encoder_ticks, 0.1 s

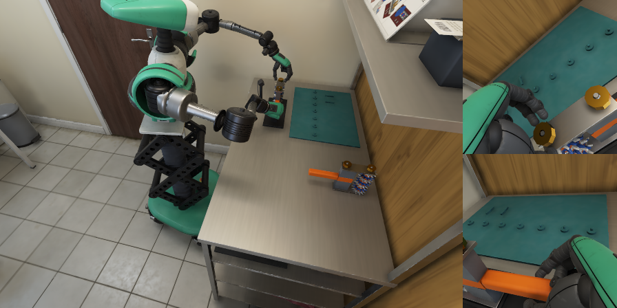R joints 91 31 -110 108 -164 46 -33, 525 67 88, 18 70 -69, 97 -25 -1, 17, tips 15 24 124, 15 68 126, 7 43 74, -10 40 66, -21 39 59. L joints 110 62 -108 100 82 -49 24, 571 245 166, 0 -1 -100, -95 32 0, 36, tips 15 -21 125, 24 -73 125, 6 -72 125, -10 -41 66, -21 -39 60. Torso joints 264. Base. Camera 261 -956 815, 2 70 -71, 100 -4 -1
3082,2405,797,3278,185,2575,1669,17,15,24,124,15,68,126,7,43,74,-10,40,66,-21,39,59,3303,2754,819,3188,2980,1494,2321,36,15,-21,125,24,-73,125,6,-72,125,-10,-41,66,-21,-39,60,264,0,0,2048

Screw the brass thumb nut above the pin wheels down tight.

3093,2408,799,3285,194,2579,1664,11,15,28,124,15,64,125,6,43,74,-10,40,66,-21,39,59,3313,2716,823,3236,2788,1350,2731,36,15,-21,125,24,-73,125,6,-72,126,-10,-41,66,-21,-39,60,259,0,0,2048
